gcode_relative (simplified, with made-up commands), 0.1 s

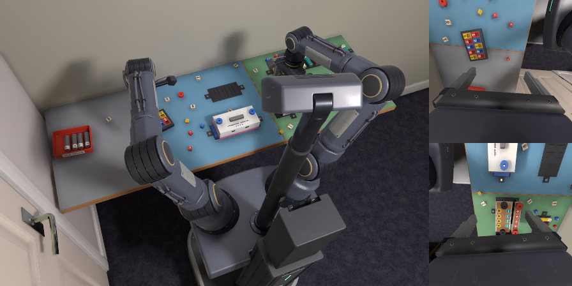R 381 -245 190, 0 0 -100, 99 12 0, 110. L 371 266 230, 0 0 -100, -100 0 0, 110. Base. Camera -326 335 1202, 47 -21 -86, -35 -94 4

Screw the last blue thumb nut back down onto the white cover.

M2
